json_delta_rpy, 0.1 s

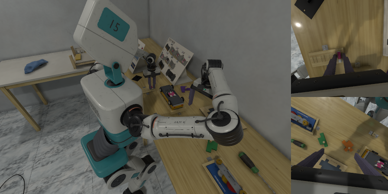R 400 -299 934, 0 0 -100, 0 100 0, 128. L 461 193 781, 0 0 -100, 94 -33 0, 25. Base. Camera -156 -571 1506, 44 62 -65, 79 -61 -5

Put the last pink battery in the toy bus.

{"left": {"position": {"x": -0.1, "y": 0.2, "z": -0.3}, "rotation": {"roll": 0.0, "pitch": 0.0, "yaw": 0.5}, "grip": 0.00}}
